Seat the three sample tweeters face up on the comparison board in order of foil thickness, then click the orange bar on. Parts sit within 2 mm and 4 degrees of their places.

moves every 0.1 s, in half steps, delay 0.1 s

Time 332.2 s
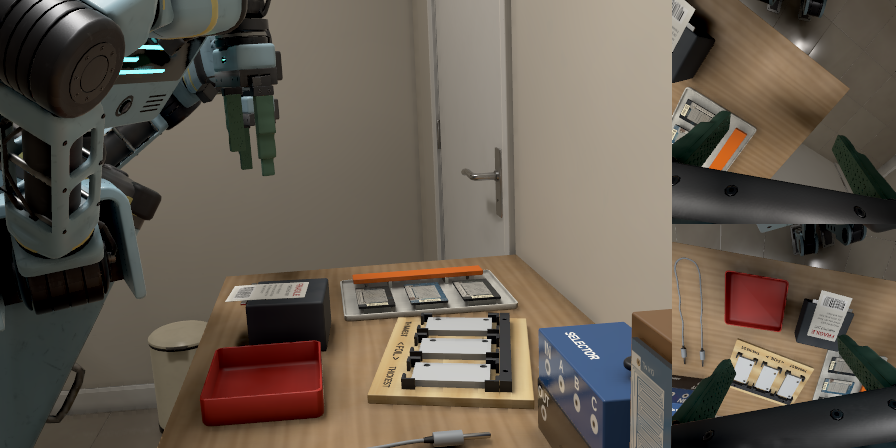C512 R472523481500600501460499591110e439490414 L463540568501600500459500591110e416508625

hold
E508500
E529500
E560501
E593501
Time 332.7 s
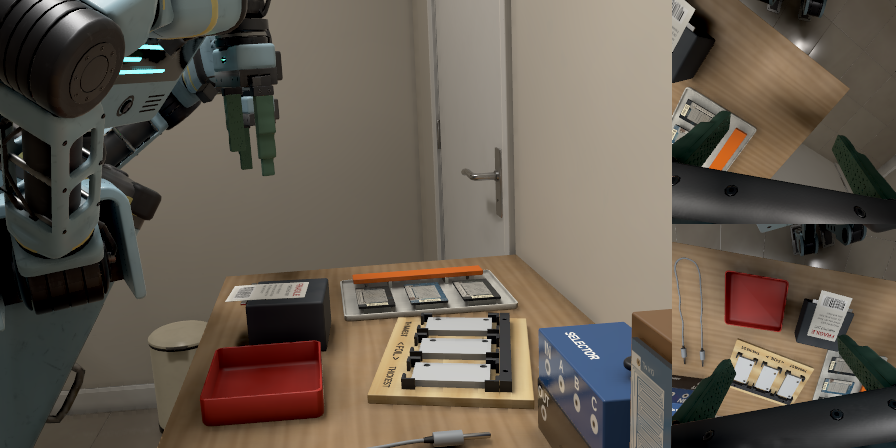C512 R472523481500600501460499591110e439490414 L463540568500600500459500591110e416508625

E621502
E641502
E650502
E647502
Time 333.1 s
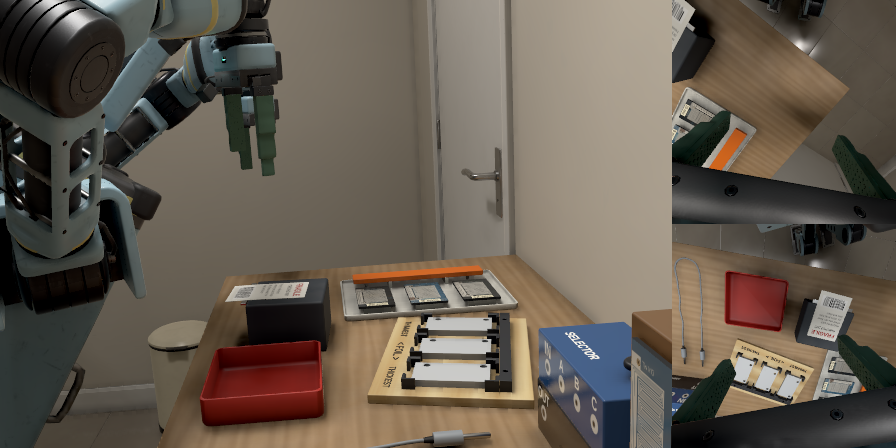C512 R472523481500600501460499591110e439490414 L463540568500600500459500591110e416508625

E634502
E610501
E579501
hold
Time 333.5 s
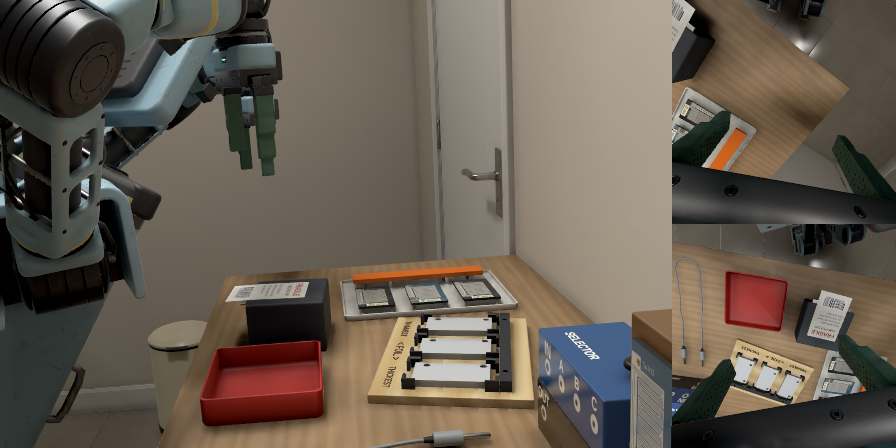C512 R472523481500600501460499591110e439490414 L463540568500600500459500591110e416508625

hold
hold
hold
hold
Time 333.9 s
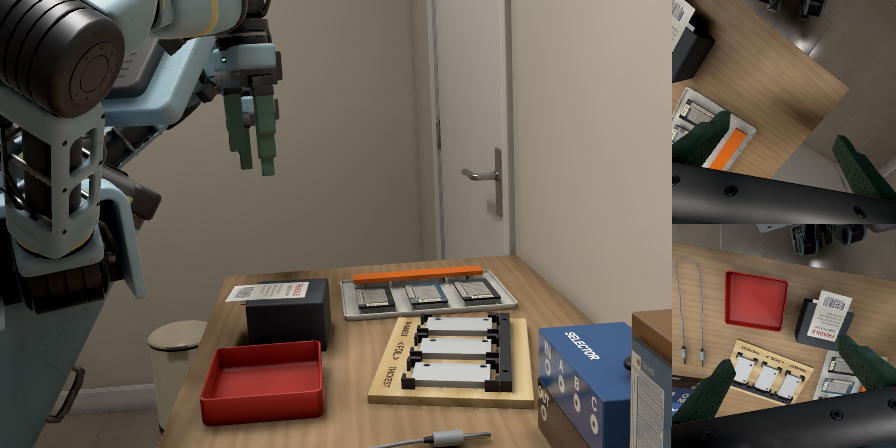C512 R472523481500600501460499591110e439490414 L463540568500600500459500591110e416508625

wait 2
B500499499
B501497495
B504492489
B506486482
B508481476
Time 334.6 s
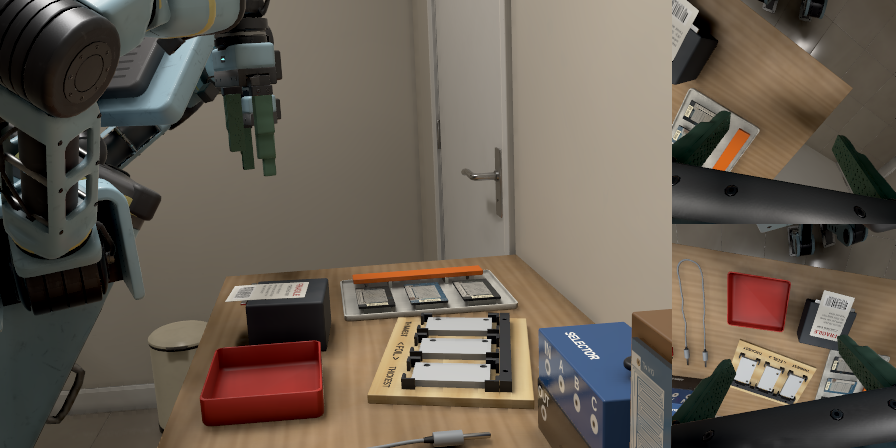C512 R473523477500600501462500592110e438490409 L466540565501600500461500592110e423508621

B509477470
B510473464
B511469459
B513467456
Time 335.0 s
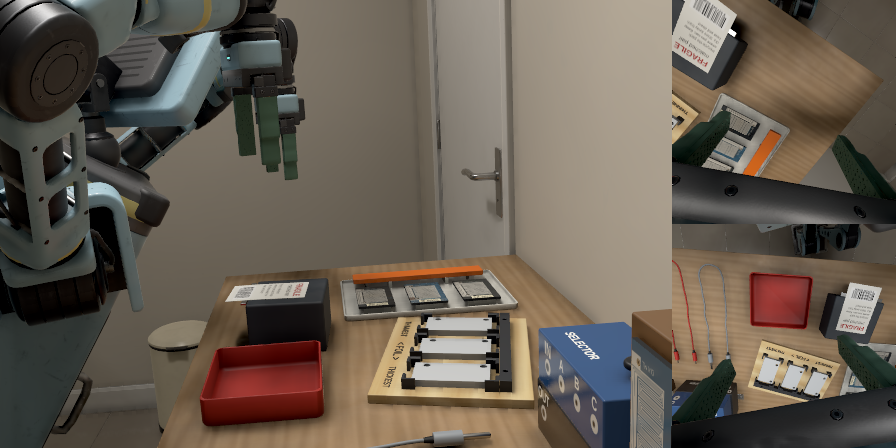C512 R477523459500600501471499596110e435490394 L479540547501600500470500595110e442508606

B514465454
B514464452
B513463451
B513464452
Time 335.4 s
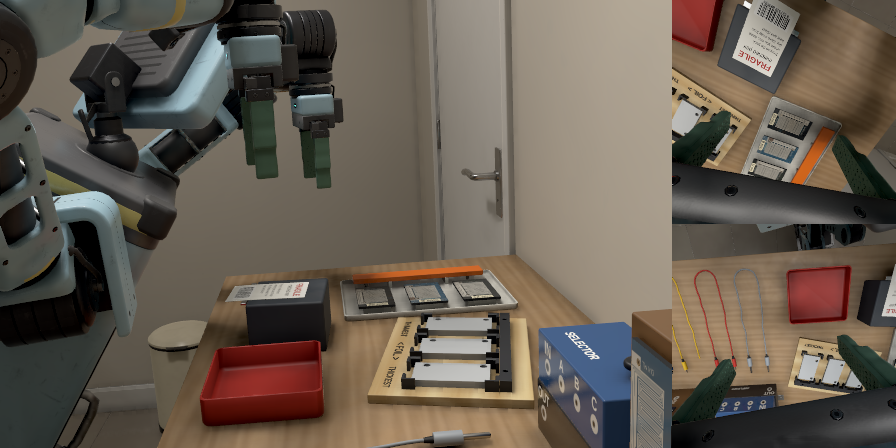C512 R480523432500600501485499599110e429490373 L494540518500600500484500599110e467508582

B513465454
B513467456
B512469459
B510472464
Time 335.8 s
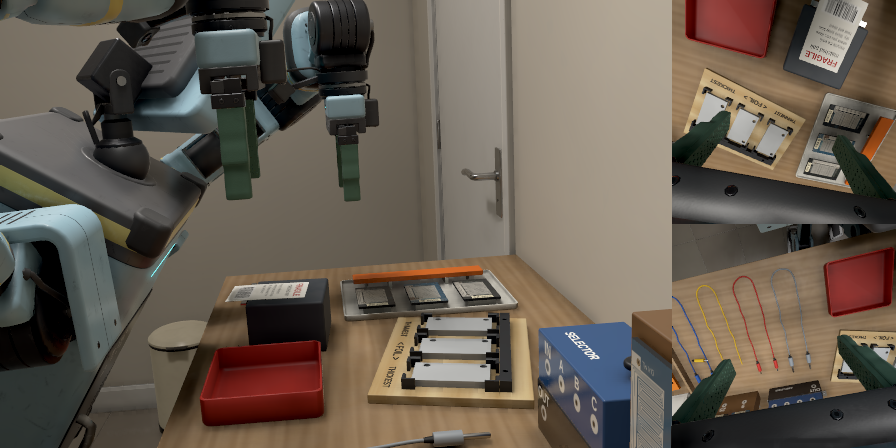C512 R478523405500600501499499600110e420490355 L505540489501600500498500600110e486508557

B509476469
B508481474
B506486480
B504491488
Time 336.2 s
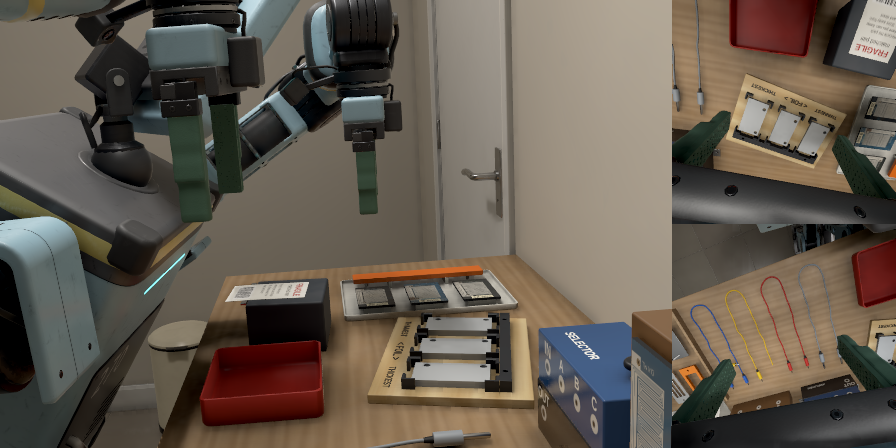C512 R475523388500600501508499600110e413490345 L509540469501600500507500600110e496508540

B502496495
hold
hold
hold
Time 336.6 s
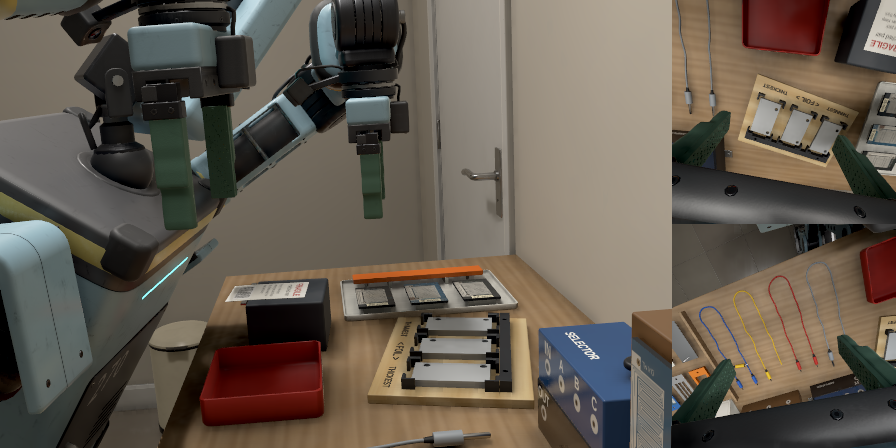C512 R475523386500600501510499600110e413490343 L510540466501600500509500600110e497508538

hold
L506500517500490500464
L514502539500476500500
L522506557500462500500
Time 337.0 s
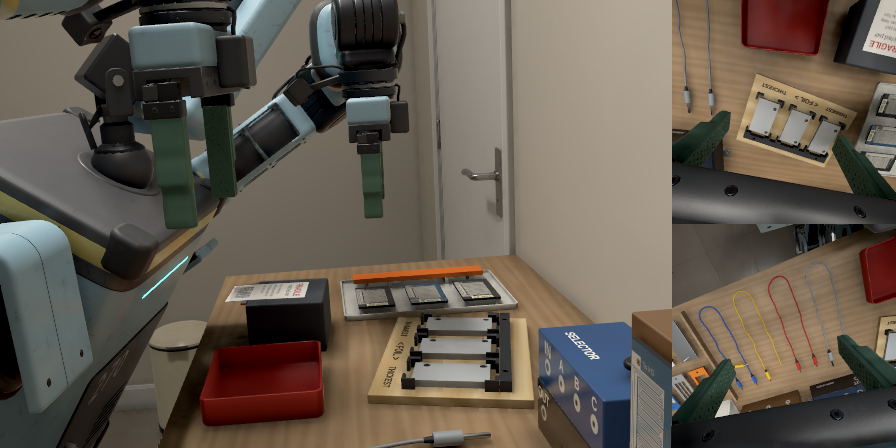C512 R475523385500600501510499600110e413490343 L511540469501600500503500600102e496508542

L526510566500452500500
L527514572500446500500
L527516572500446500500e480506560
L525520571502446501500e481510556
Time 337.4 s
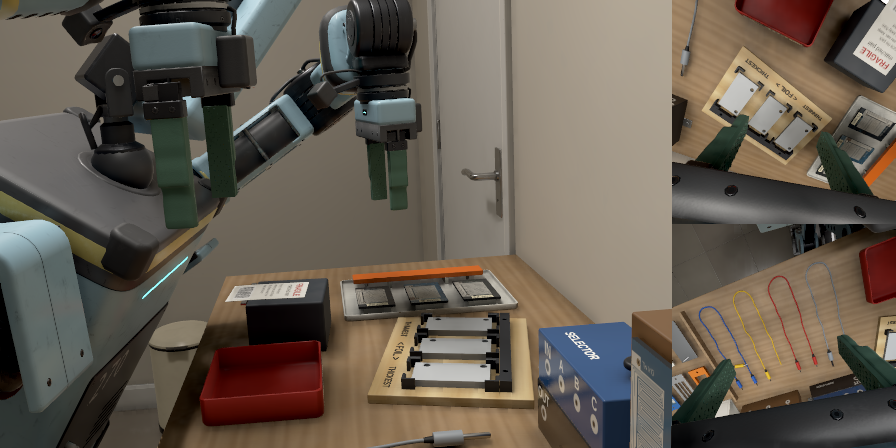C512 R475523385500600501510499600110e413490343 L516543483501600500467500594074e493510555

L525524568500446500500e480512553
L526530566500448500500
L524532565500448500500
L524536565502446501500
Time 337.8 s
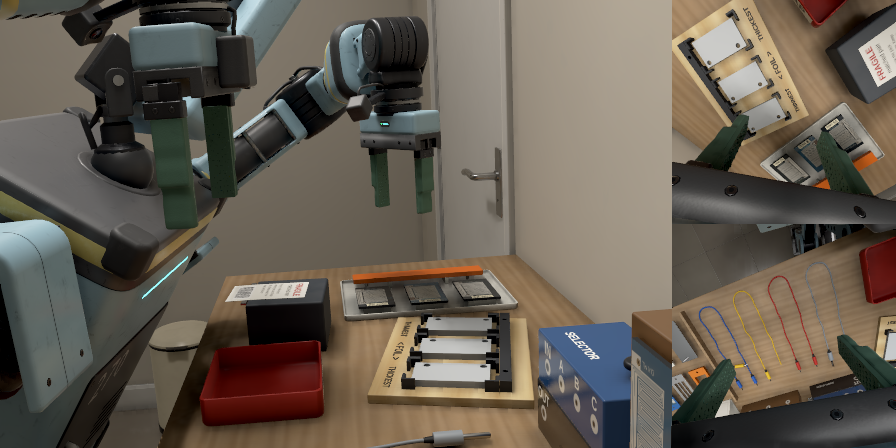C512 R475523385500600501510499600110e413490343 L522548498500600500432500573074e489514567

L523538563500446500500
L524540561500446500500
L523542560500448500500e479520539
L521546559500448500500e479518536
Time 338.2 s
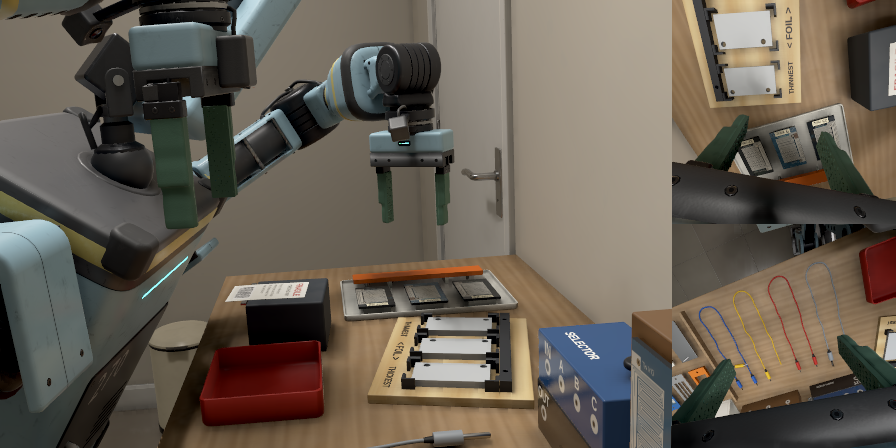C512 R475523386500600501510499600110e413490343 L527557512500600500408500539074e485519576

L521548559500448500500
L521550559502454501500
L522552557502462501500
L517544545500478500500
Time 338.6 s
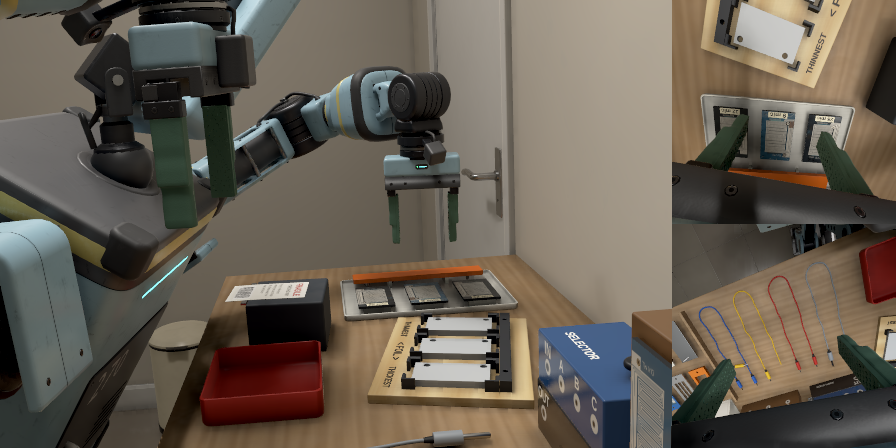C512 R475523386500600501510499600110e413490343 L531568525499600500400499503074e481525583

L511530532
L507516516501500498500
hold
L498500499
